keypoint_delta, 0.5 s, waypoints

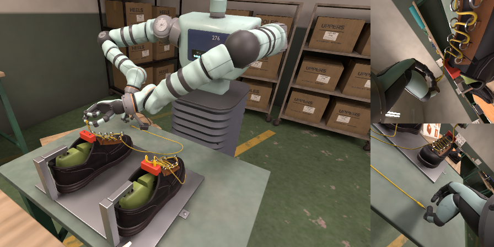R -215 466 795, 9 99 -5, -47 0 -88, 5, tips 14 27 90, 15 53 92, 5 36 62. L -259 306 498, -54 24 -80, 84 9 -54, 0, tips 15 -32 90, 17 -44 92, 6 -38 53. Base. Camera 491, 3 50 86, 100 -6 0

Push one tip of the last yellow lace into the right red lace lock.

R500500500497500496502500504t500500500i500500500m500500501 L504514498495487499489491506t501489494i501512492m500500500 B500500500
